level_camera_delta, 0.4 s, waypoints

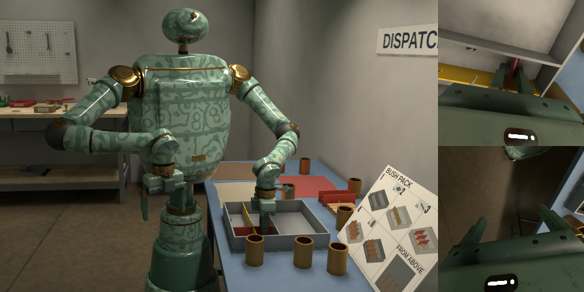R -158 478 1088, 0 100 0, 84 0 54, 110. L 158 593 1209, -1 100 0, 11 0 -99, 24. Base. Camera 634, 0 24 97, 100 -1 0

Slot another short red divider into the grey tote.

R500500500 L521439504 B500500500
